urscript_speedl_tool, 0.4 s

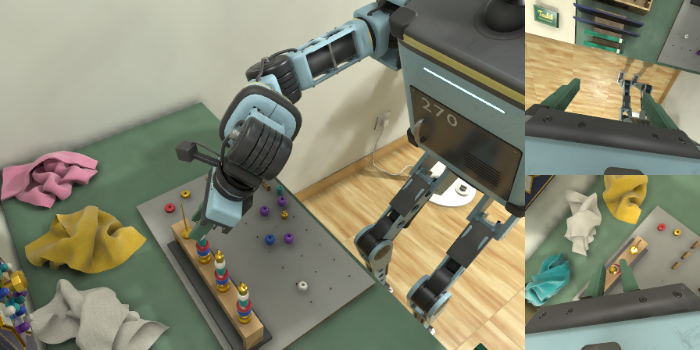R -110 559 425, -51 86 1, 3 0 100, 26. L 391 391 252, 0 100 0, -57 0 82, 110. Base. Camera 743, 0 72 70, 100 0 0

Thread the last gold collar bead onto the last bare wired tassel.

speedl(in_tool([-0.052, 0.008, -0.032, 0.03, 0.00, -0.05]), a=5) # right
rq_move(180) # right
speedl(in_tool([0.000, 0.000, 0.000, 0.00, 0.00, 0.00]), a=5) # left
rq_move(0) # left
set_base([0.000, 0.000, 0.000])
